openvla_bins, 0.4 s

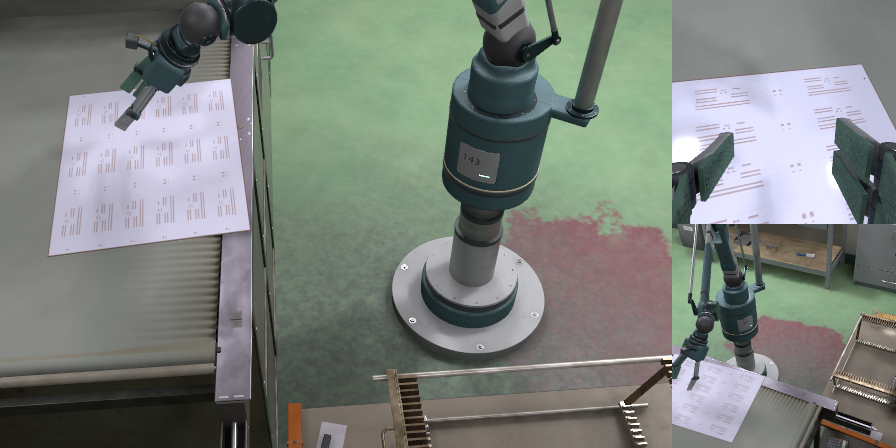R -469 -269 1693, -64 44 63, 7 -78 62, 100. Camera 2192, -1 -70 -71

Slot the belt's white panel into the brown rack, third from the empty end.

114 135 133 129 127 138 156
